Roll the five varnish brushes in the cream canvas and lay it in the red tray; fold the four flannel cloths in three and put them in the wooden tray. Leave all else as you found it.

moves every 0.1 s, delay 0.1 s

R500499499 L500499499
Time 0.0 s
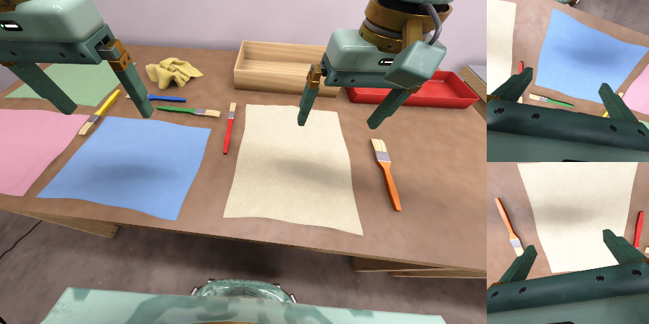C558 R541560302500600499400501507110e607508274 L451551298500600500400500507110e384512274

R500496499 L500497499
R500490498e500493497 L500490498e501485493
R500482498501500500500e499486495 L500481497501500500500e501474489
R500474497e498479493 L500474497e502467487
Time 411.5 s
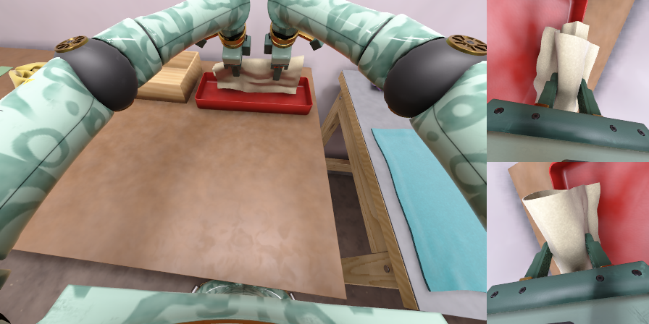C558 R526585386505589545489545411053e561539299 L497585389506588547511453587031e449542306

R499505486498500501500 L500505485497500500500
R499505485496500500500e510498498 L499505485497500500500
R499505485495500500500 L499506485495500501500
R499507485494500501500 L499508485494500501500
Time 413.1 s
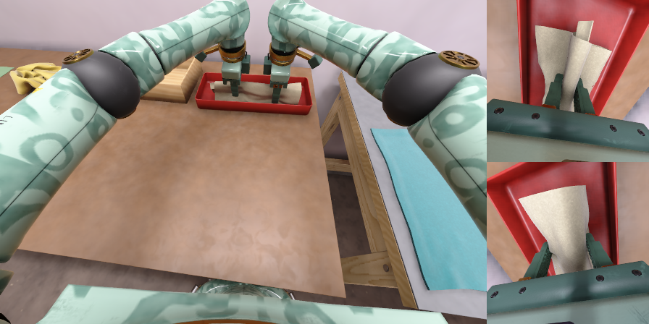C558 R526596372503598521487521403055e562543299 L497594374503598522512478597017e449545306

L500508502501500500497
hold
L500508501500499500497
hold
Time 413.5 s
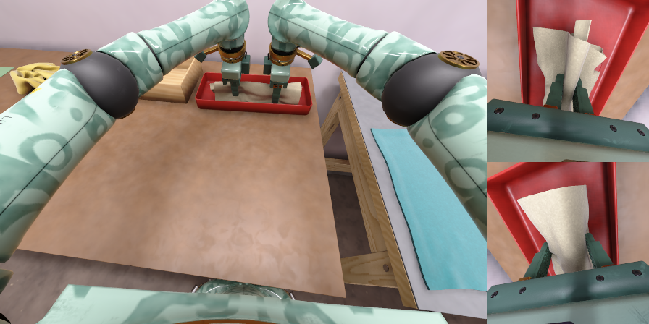C558 R526596372503598521487521403055e562543299 L497594374504597522513478597016e448545306

hold
hold
hold
hold
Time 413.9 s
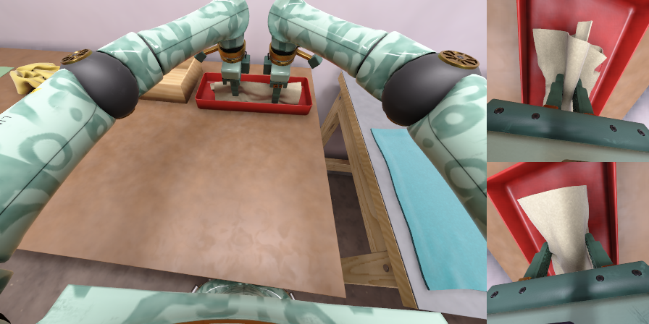C558 R526596372503598521487521403055e562543299 L496594374504597522512478597016e448545306

hold
hold
hold
L500507502500500501497
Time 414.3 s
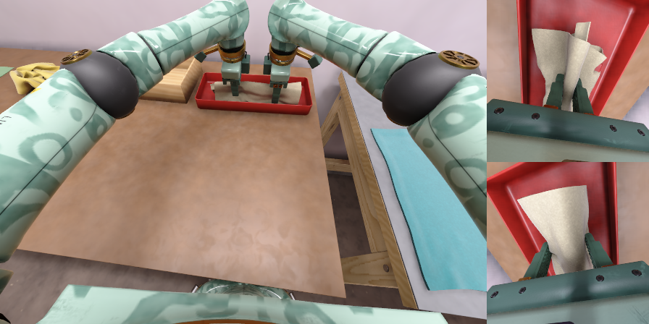C558 R526596372503598521487521403055e562543299 L497594374504597522512478597016e448545306

hold
hold
L500508501
hold
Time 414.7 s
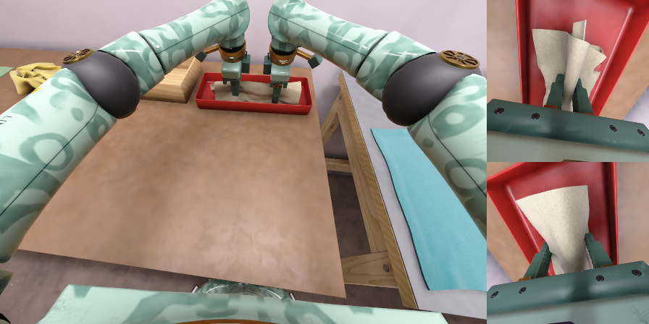C558 R526595372503598521487521403055e562543299 L497594374504598522513478597016e449545306

hold
L499508502501499500507
R499502500500499500507 L500508502501499500507e499500500
Le501499500
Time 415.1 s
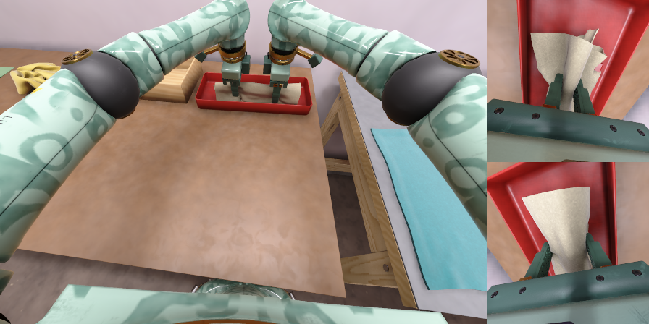C558 R526595372503598521488521403052e562542299 L497594374504598522513478597021e448545306

R500502500499499500507 L500507502500499500507
R500502500499499500507
hold
hold
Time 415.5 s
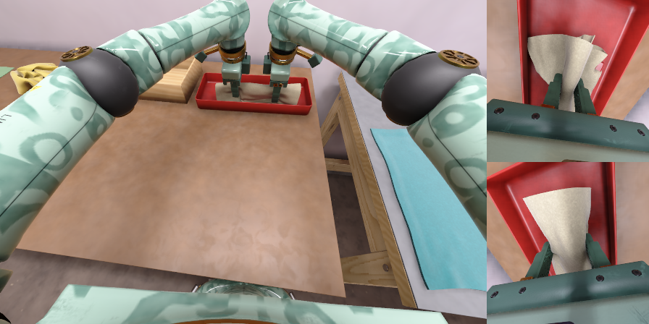C558 R525595372503598520488521403051e562542300 L497595374504598521513478597021e449544306

hold
hold
R500502500500499500507 L499507502501499501507
L499507502501499501507
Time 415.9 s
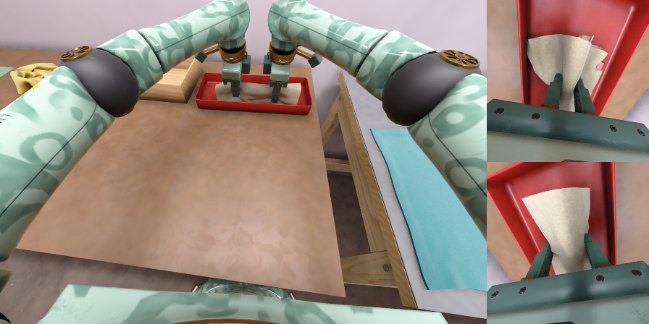C558 R525595372502598520488520403050e562543299 L497594374504598522513478597020e449544306

R500503500500500499507 L499507502
hold
L498508502500499500507
R501502501499499500500
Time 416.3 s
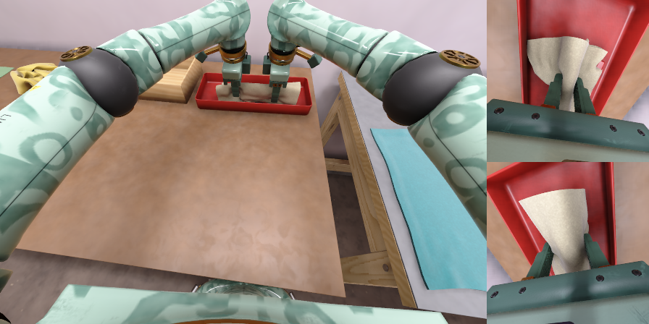C558 R525595372503598521487521403049e562543300 L497594374504597522513478597019e449544306

L498508502500499501507
R501503501500499499507
R501503501500499499500
L498508502500500501500
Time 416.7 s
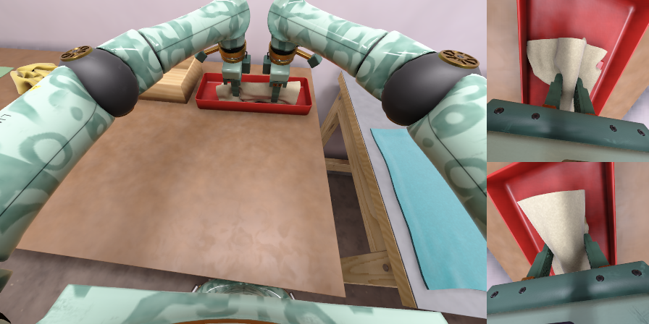C558 R525595372502598520488521403049e562543300 L497594375504597522512478597018e449544306

L498508502500500501507
hold
L498509501500500501507
L498509501499500501507
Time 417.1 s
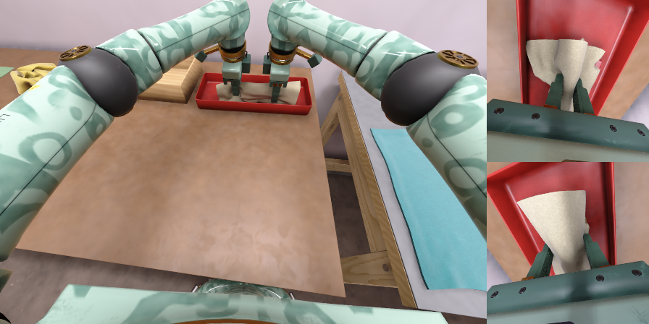C558 R525595372502598520488520403049e562543300 L497594375504597523512477597017e448544307

hold
hold
hold
hold
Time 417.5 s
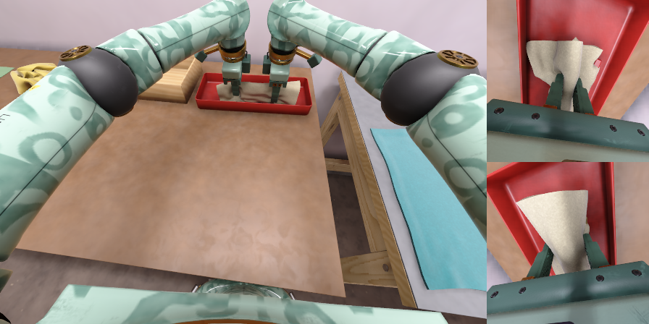C558 R525595372502598520487520403049e562543300 L497594375504597523512477597017e449544306

hold
hold
hold
hold
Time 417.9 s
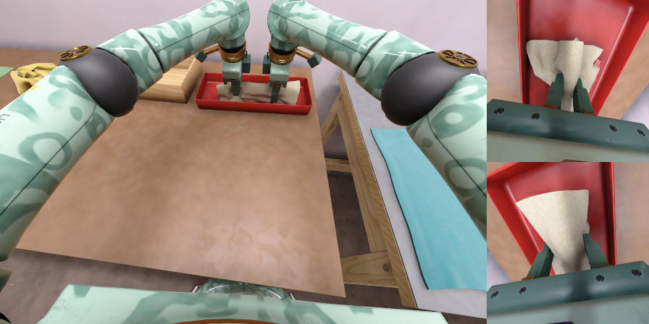C558 R525595372502598520487520403049e562543300 L497594375504597522512477597017e449544306

L498509501
hold
hold
R502503501500499499507
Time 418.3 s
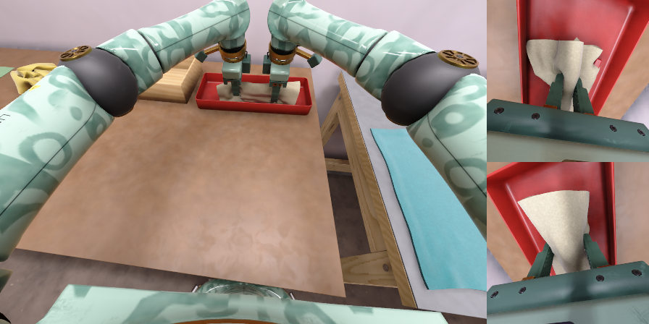C558 R525595372502598520488520403047e562543300 L497594375504597522512477597017e449544306

hold
R501502501500500500507
L498509501500500501510
R501503501 L498506501500500501505
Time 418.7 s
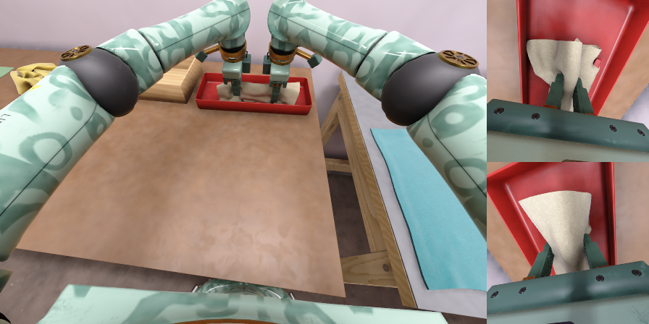C558 R525595372502598520487520403047e562543300 L497594375504597522512477597017e449544306

R501505501500499499500 L498501502500500501514
R501507500496499499500 L498499502
R502508499491499500519 L499497502500500501517
R501508498492500500500 L498495501
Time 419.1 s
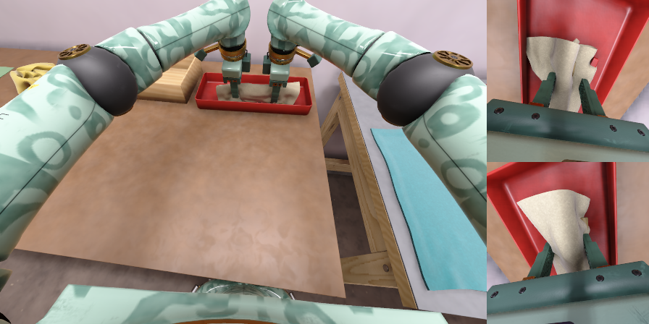C558 R525596372502599515488515402055e557543299 L497593374503597522512478597055e449544306

R501507498496500500521 L499494500500501500505
L500493499
R500500500501500500504 L501492498500500500500
R499494499 L499489498
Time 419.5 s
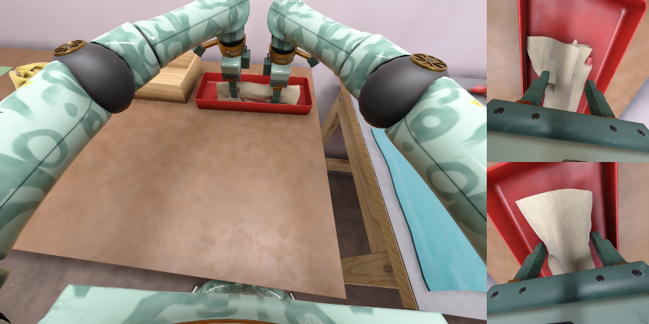C558 R525598371502599511488511401080e554543299 L496590374504597522513478597060e448542306

R500490499 L497487498
R501491500 L497490498
hold
hold
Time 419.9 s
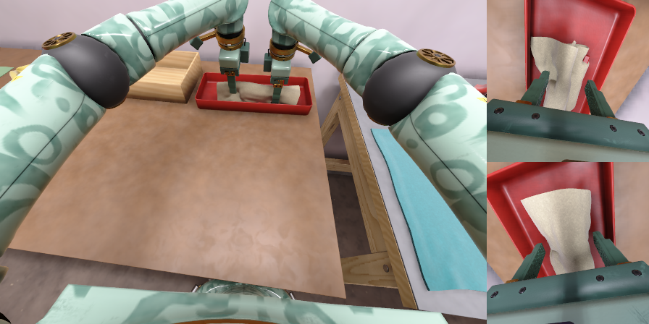C558 R525595371502599512488512401080e554542299 L496587374503597522512478597060e447540306

R500499499
hold
hold
hold
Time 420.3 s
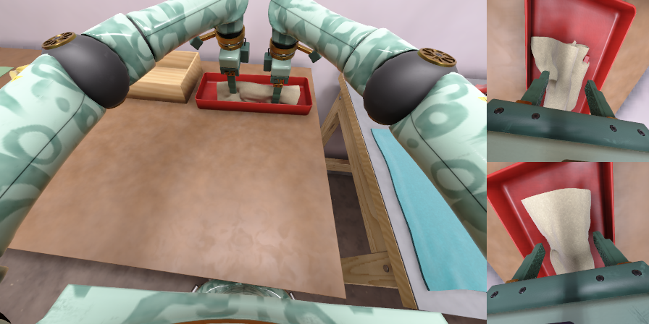C558 R525595371502599512488512401080e555542299 L496587374503598522512478597060e447540306

hold
R501489496 L496492496
R502477493 L492485492
R504471491 L489480490
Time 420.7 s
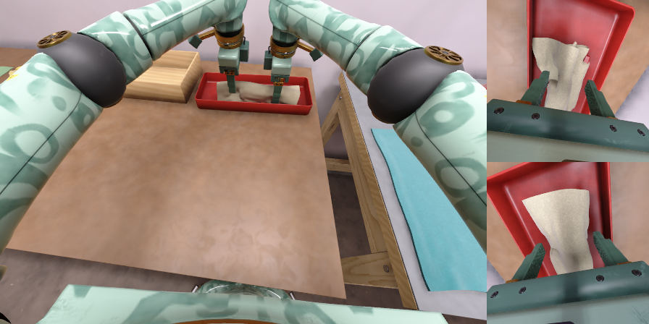C558 R526590370502599512488512401080e558540299 L494584372503597522512478597060e444539306

R504472491 L489481490
R504472492 L489482491500500500500
R503473492 L490483491
R502483494 L493489494
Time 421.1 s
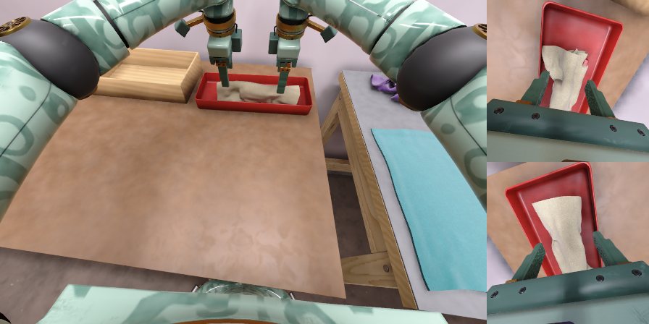C558 R527580367502599512488512401080e563536299 L490578369503597522513478597060e438537306

R501494497
hold
hold
hold
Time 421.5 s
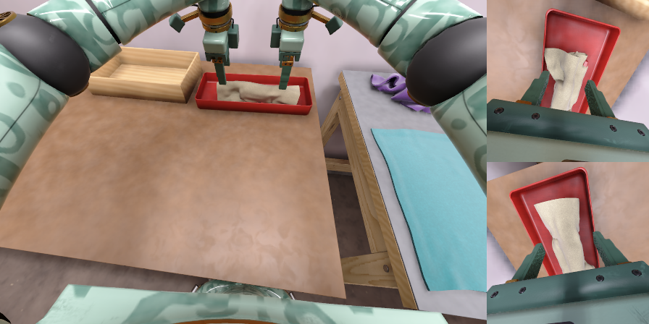C558 R528577366502599511488512401080e564534298 L489576368503598522512478597060e435535306

L500498499
hold
L500499499500500500480
R502494497e505494499 L498502504501500500500
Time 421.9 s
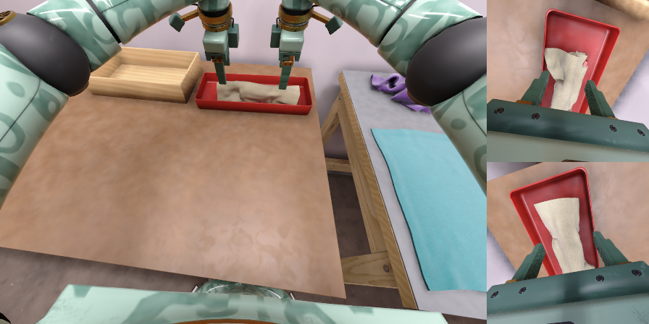C558 R528577366502599511488512401080e564534299 L489576368503598522512478597060e435535306

R506487492500501500494e514490498 L495505511501500500460
R513483485499505501500e524488497 L493510517502499500478
R519482479498509501496 L492516520504499500480
R523483474497511501500 L492521522505499500500
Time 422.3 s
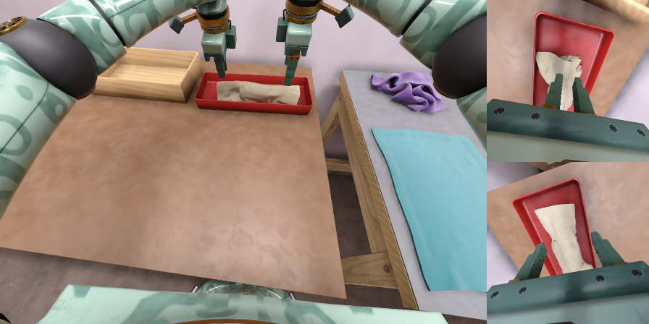C558 R532572361502599510482511402070e573529297 L487580374503597525512475596000e437538306

R524486471497512502496 L492524522505499500500
R526489469496513502500 L493525521505498500500
R526490468496514502496 L495526519506498500500
R525491467496513501500 L496524515505499500500
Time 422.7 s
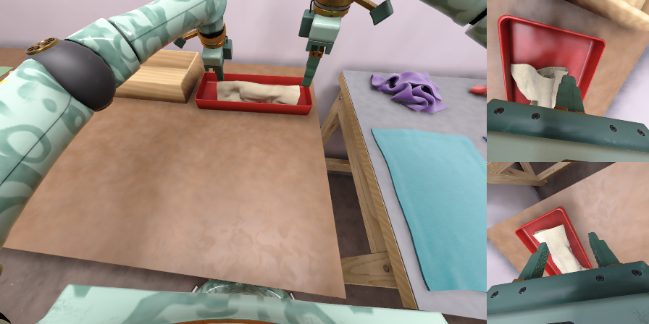C558 R543567349501600506464506407062e590524291 L484590383503595531510469595000e441544306

R524493467496513501500 L497521511
R523493467496512501500 L498514507
R522495466497511501500 L499506503
R518496468497509500500
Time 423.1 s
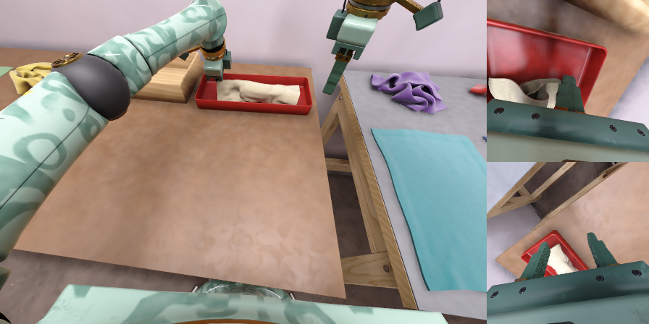C558 R552564335500600502449502414062e603521283 L483596387503594533509467594000e444546306

R512497473498505500497 L500499499501500500500
R507498482
R503500491499501500500
hold
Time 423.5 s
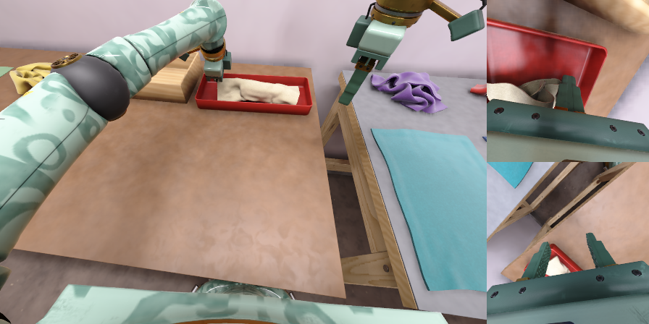C558 R556564328500600501445501417059e609519279 L483596387503594534509466594000e444547306

hold
hold
hold
hold
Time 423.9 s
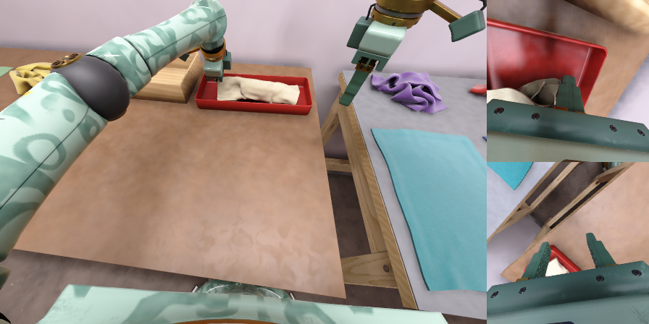C558 R556564327500600500444500417059e609519279 L483596387503594534509466594000e444547306

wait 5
R500499499
hold
hold
hold
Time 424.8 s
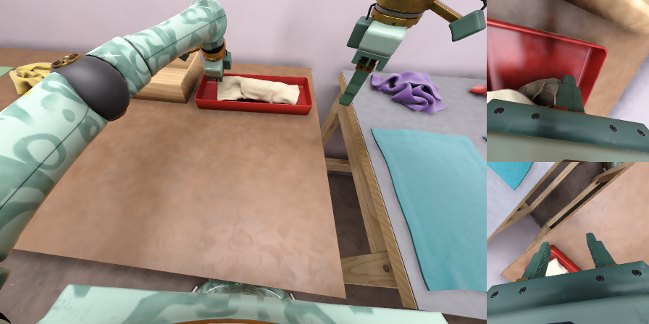C558 R556564327500600500444500417059e609519279 L483596387503594534509466594000e444547306

hold
hold
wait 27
L501503499
L501507499
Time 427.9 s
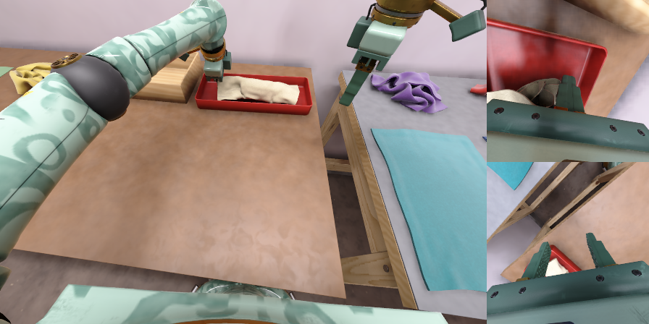C558 R556564327500600500444500417059e609519279 L483596387503594534509466594000e444547306

L502508499
L503505499
L506501499
L510501499
